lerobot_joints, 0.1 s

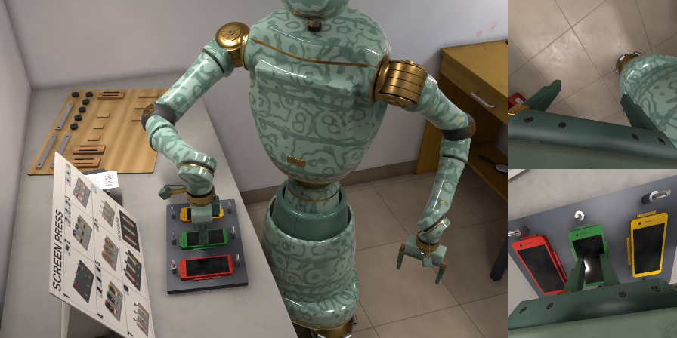R joints 73 21 -69 89 105 -121 156, 516 -88 835, 1 0 -100, -80 -60 -1, 28. L joints -41 27 5 97 43 -55 13, 82 406 527, 1 0 -100, 0 -100 0, 110. Torso joints 266. Base. Camera 1239 459 1744, -69 -38 -61, -48 87 0
{"right_j1.pos": 72.7, "right_j2.pos": 20.9, "right_j3.pos": -69.4, "right_j4.pos": 89.1, "right_j5.pos": 105.0, "right_j6.pos": -121.5, "right_j7.pos": 156.0, "right_grip.pos": 26, "left_j1.pos": -40.9, "left_j2.pos": 27.0, "left_j3.pos": 5.3, "left_j4.pos": 97.2, "left_j5.pos": 43.1, "left_j6.pos": -54.7, "left_j7.pos": 12.6, "left_grip.pos": 100, "t1.pos": 266.0, "forward.pos": 0.0, "left.pos": 0.0, "turn_left.pos": 0.0}

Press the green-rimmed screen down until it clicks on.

{"right_j1.pos": 71.3, "right_j2.pos": 20.7, "right_j3.pos": -69.3, "right_j4.pos": 88.3, "right_j5.pos": 103.0, "right_j6.pos": -120.1, "right_j7.pos": 154.6, "right_grip.pos": 26, "left_j1.pos": -40.9, "left_j2.pos": 27.1, "left_j3.pos": 5.4, "left_j4.pos": 97.6, "left_j5.pos": 43.3, "left_j6.pos": -55.2, "left_j7.pos": 12.9, "left_grip.pos": 100, "t1.pos": 264.6, "forward.pos": 0.0, "left.pos": 0.0, "turn_left.pos": 0.0}
